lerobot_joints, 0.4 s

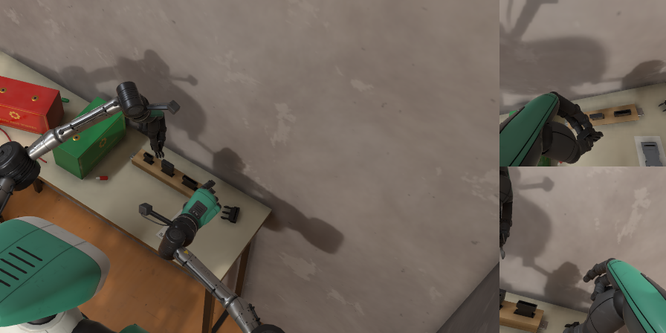R joints 85 47 -82 125 9 -74 101, 573 -60 974, 56 25 -79, 83 -20 52, 54, tips 15 0 125, 15 93 125, 6 43 74, -10 39 65, -21 39 60. L joints 92 26 -56 74 61 -100 60, 626 116 1018, -25 -26 -93, -90 -28 32, 7, tips 15 -35 124, 24 -57 126, 6 -57 125, -10 -43 56, -22 -42 51. Torso joints 198. Camera -225 -524 2455, 53 23 -82, 51 -86 9
{"right_j1.pos": 85.1, "right_j2.pos": 47.0, "right_j3.pos": -82.4, "right_j4.pos": 125.0, "right_j5.pos": 9.4, "right_j6.pos": -74.2, "right_j7.pos": 101.1, "right_grip.pos": 56, "right_thumb_x.pos": 14.9, "right_thumb_y.pos": -0.3, "right_thumb_z.pos": 124.5, "right_index_x.pos": 14.9, "right_index_y.pos": 93.4, "right_index_z.pos": 125.5, "right_middle_x.pos": 6.1, "right_middle_y.pos": 43.1, "right_middle_z.pos": 73.9, "right_ring_x.pos": -9.9, "right_ring_y.pos": 39.1, "right_ring_z.pos": 64.6, "right_little_x.pos": -21.1, "right_little_y.pos": 39.0, "right_little_z.pos": 59.5, "left_j1.pos": 92.3, "left_j2.pos": 26.2, "left_j3.pos": -55.7, "left_j4.pos": 74.3, "left_j5.pos": 61.3, "left_j6.pos": -99.8, "left_j7.pos": 60.3, "left_grip.pos": 7, "left_thumb_x.pos": 15.1, "left_thumb_y.pos": -35.3, "left_thumb_z.pos": 124.3, "left_index_x.pos": 23.9, "left_index_y.pos": -57.0, "left_index_z.pos": 125.6, "left_middle_x.pos": 6.1, "left_middle_y.pos": -57.1, "left_middle_z.pos": 125.2, "left_ring_x.pos": -9.9, "left_ring_y.pos": -43.0, "left_ring_z.pos": 55.6, "left_little_x.pos": -21.9, "left_little_y.pos": -42.2, "left_little_z.pos": 51.2, "t1.pos": 198.4}

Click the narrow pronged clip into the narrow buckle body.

{"right_j1.pos": 91.5, "right_j2.pos": 40.7, "right_j3.pos": -87.9, "right_j4.pos": 108.7, "right_j5.pos": 24.1, "right_j6.pos": -72.3, "right_j7.pos": 72.6, "right_grip.pos": 56, "right_thumb_x.pos": 15.0, "right_thumb_y.pos": -0.9, "right_thumb_z.pos": 124.5, "right_index_x.pos": 14.9, "right_index_y.pos": 93.6, "right_index_z.pos": 125.5, "right_middle_x.pos": 6.1, "right_middle_y.pos": 43.2, "right_middle_z.pos": 74.1, "right_ring_x.pos": -10.0, "right_ring_y.pos": 40.0, "right_ring_z.pos": 65.3, "right_little_x.pos": -20.6, "right_little_y.pos": 39.1, "right_little_z.pos": 60.0, "left_j1.pos": 90.0, "left_j2.pos": 29.7, "left_j3.pos": -62.1, "left_j4.pos": 75.4, "left_j5.pos": 52.2, "left_j6.pos": -90.2, "left_j7.pos": 45.2, "left_grip.pos": 0, "left_thumb_x.pos": 16.3, "left_thumb_y.pos": -51.3, "left_thumb_z.pos": 119.2, "left_index_x.pos": 22.2, "left_index_y.pos": -49.7, "left_index_z.pos": 123.1, "left_middle_x.pos": 5.3, "left_middle_y.pos": -50.2, "left_middle_z.pos": 121.8, "left_ring_x.pos": -10.0, "left_ring_y.pos": -43.4, "left_ring_z.pos": 55.4, "left_little_x.pos": -21.5, "left_little_y.pos": -42.1, "left_little_z.pos": 51.2, "t1.pos": 198.0}
